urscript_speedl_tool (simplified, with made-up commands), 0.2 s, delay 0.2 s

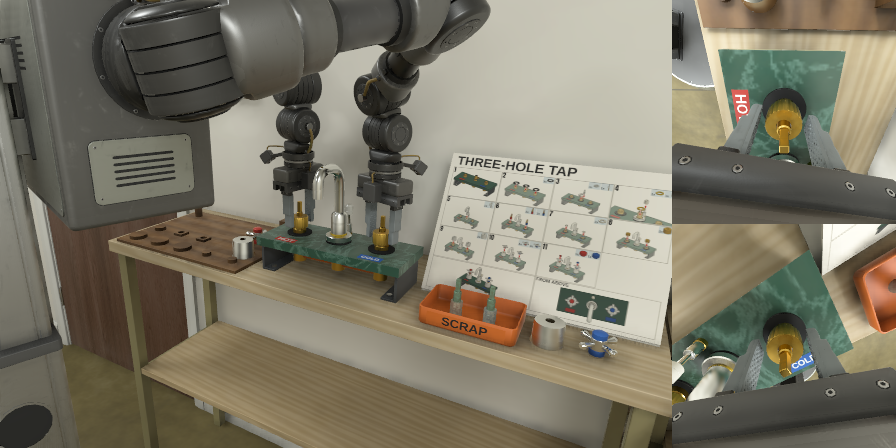R 99 328 929, 0 100 0, 66 0 -75, 51. L -77 328 1029, 1 100 0, 67 0 74, 51. Base. Camera 434, 0 31 95, 100 -1 0

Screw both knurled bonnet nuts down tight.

right: speedl(in_tool([-0.002, -0.001, 0.000, 0.00, 0.01, -2.11]), a=5)
right: rq_move(136)
left: speedl(in_tool([-0.002, 0.001, -0.001, -0.02, -0.01, -2.09]), a=5)
left: rq_move(137)
set_base([0.000, 0.000, 0.00])
